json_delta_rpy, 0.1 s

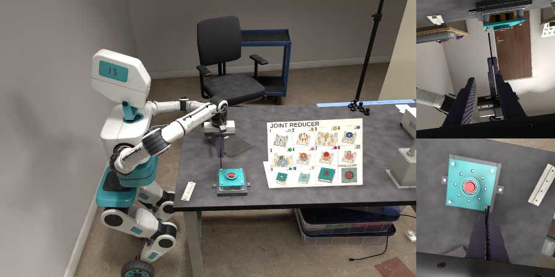R 482 -193 152, 0 1 -100, -100 2 0, 3. L 461 -54 162, 0 -100 0, 100 0 0, 36. Base. Camera 451 -1253 990, -2 82 -57, 100 -2 -6

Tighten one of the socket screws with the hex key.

{"right": {"position": {"x": 0.3, "y": -0.3, "z": -0.6}, "rotation": {"roll": 0.4, "pitch": 0.0, "yaw": 12.6}, "grip": 0.00}}
